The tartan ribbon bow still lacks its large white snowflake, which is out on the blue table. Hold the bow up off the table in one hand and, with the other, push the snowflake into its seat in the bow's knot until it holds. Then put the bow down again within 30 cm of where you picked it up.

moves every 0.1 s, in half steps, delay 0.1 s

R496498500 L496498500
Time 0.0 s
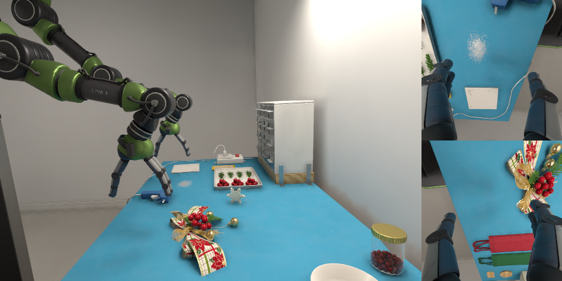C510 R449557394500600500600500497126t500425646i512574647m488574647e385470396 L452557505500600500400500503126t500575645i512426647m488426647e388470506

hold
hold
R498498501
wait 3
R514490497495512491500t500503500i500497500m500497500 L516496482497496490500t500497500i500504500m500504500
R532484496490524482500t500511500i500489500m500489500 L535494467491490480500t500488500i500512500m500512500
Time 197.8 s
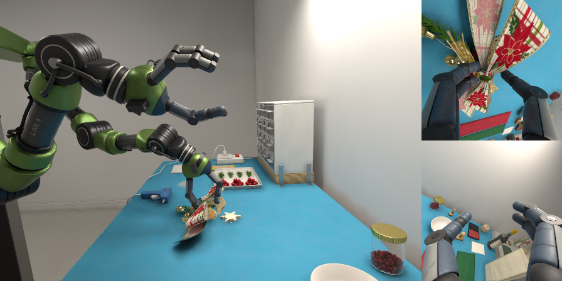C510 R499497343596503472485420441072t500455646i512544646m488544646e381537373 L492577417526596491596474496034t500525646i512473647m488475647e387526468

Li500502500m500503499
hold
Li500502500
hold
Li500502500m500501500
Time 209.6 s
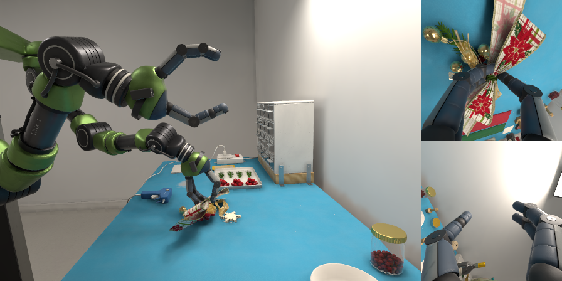C510 R500494352599490503490401495072t500455646i512544646m488544646e381537374 L491576417526596491596473496005t500516645i512501644m488487647e386527468

hold
hold
hold
hold
hold
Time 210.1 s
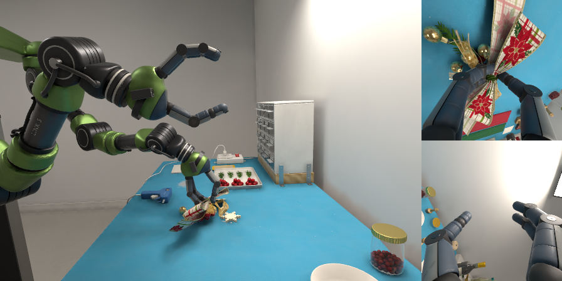C510 R500494352599490503490401495072t500455646i512544646m488544646e381537374 L491576417526596491596473496005t500516645i512501644m488487647e386527468

hold
hold
hold
hold
R498498508486492499500 L489472501
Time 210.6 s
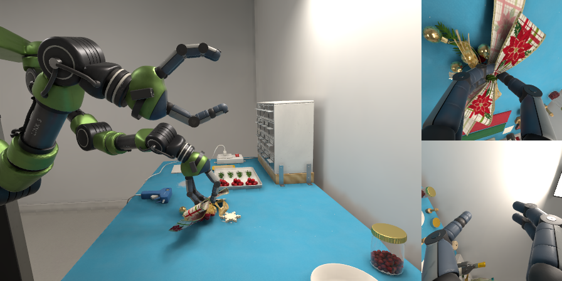C510 R500494352599490503490401495072t500455646i512544646m488544646e381537374 L491576417526596491596473496005t500516645i512501644m488487647e386527468

R497498515472484499500 L479446500503502501500
R495500521461478499500 L469424494503504501500
R495502523457478501500 L459420488505508502500
R493506524457478501500 L448420476509512504500
R493508524457478501500 L439424467512516505500
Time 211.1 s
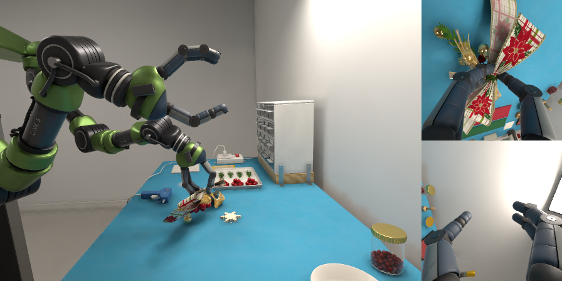C510 R500494355599491514490401512072t500455646i512544646m488544646e381537373 L488567416526596492596474494005t500516645i512501644m488487647e384529468

R493510524455478502500 L429430457515520506500
R492512523455478502500 L422442453517522507500
R492512523455478502500 L415458448518524508500
R491514521455478502500 L412476448518524508500
R490516519455478502500 L412498448518524508500
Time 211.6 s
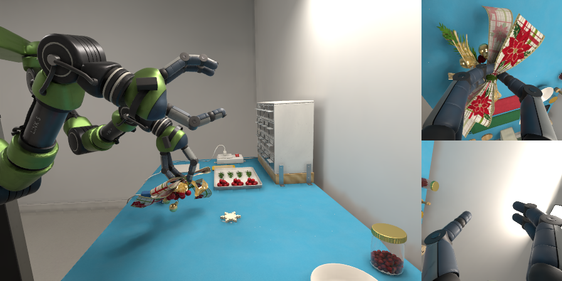C510 R499497359596498529487408537072t500455646i512544646m488544646e382537373 L476555409522597498596478481005t500516645i512501644m488487647e380530463

R489518517456478503500 L419516451517522507500
R488518516456478503500 L434532458515518506500
R487518514456478503500 L457544467511514503500
R486520512456478503500 L482558476506510503500
R485522510456478503500 L504568482
